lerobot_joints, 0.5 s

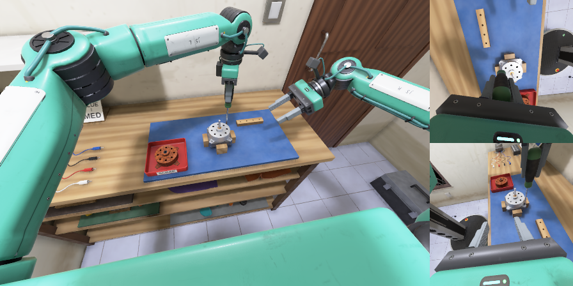R joints 78 77 -75 108 -42 68 -68, 508 -295 201, -1 82 -58, 100 0 0, 58. L joints 104 -6 -94 63 -75 92 -39, 611 -151 220, 0 0 -100, -95 30 0, 29. Torso joints 561. Base. Head -10 50. Camera 130 -16 548, 63 -11 -77, -17 -98 0
{"right_j1.pos": 77.9, "right_j2.pos": 76.8, "right_j3.pos": -75.5, "right_j4.pos": 108.2, "right_j5.pos": -42.5, "right_j6.pos": 67.6, "right_j7.pos": -68.2, "right_grip.pos": 53, "left_j1.pos": 104.0, "left_j2.pos": -6.0, "left_j3.pos": -93.9, "left_j4.pos": 62.9, "left_j5.pos": -75.4, "left_j6.pos": 91.5, "left_j7.pos": -38.9, "left_grip.pos": 26, "t1.pos": 561.2, "forward.pos": 0.0, "left.pos": 0.0, "turn_left.pos": 0.0, "pan.pos": -10.0, "tilt.pos": 49.9}

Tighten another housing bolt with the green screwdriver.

{"right_j1.pos": 77.9, "right_j2.pos": 76.8, "right_j3.pos": -75.5, "right_j4.pos": 108.1, "right_j5.pos": -42.5, "right_j6.pos": 67.6, "right_j7.pos": -68.2, "right_grip.pos": 53, "left_j1.pos": 101.2, "left_j2.pos": -5.9, "left_j3.pos": -90.0, "left_j4.pos": 63.0, "left_j5.pos": -79.6, "left_j6.pos": 93.7, "left_j7.pos": -108.2, "left_grip.pos": 0, "t1.pos": 561.0, "forward.pos": 0.0, "left.pos": 0.0, "turn_left.pos": 0.0, "pan.pos": -10.0, "tilt.pos": 49.9}
